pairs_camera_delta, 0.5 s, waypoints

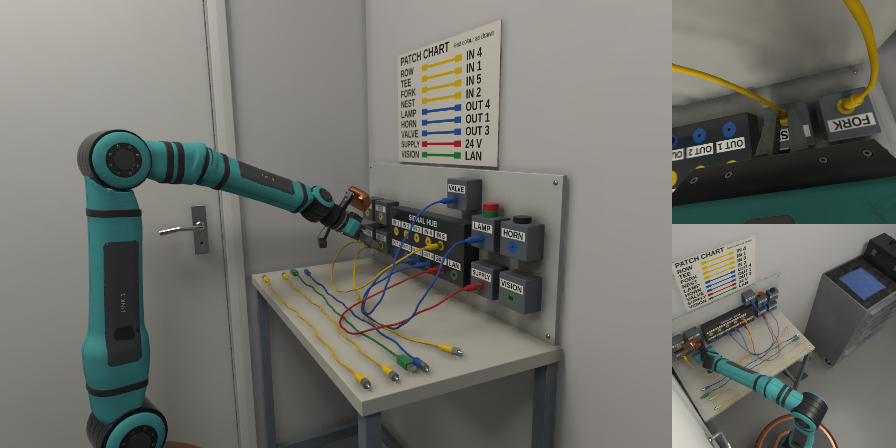R 110 60 1416, 75 52 40, -38 -15 91, 12. Camera 406, -3 -98 -18

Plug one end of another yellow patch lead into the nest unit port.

position x=-1 y=+0 z=-1 rotation rx=-0.2 ry=+0.1 rz=+0.2 grip=-12
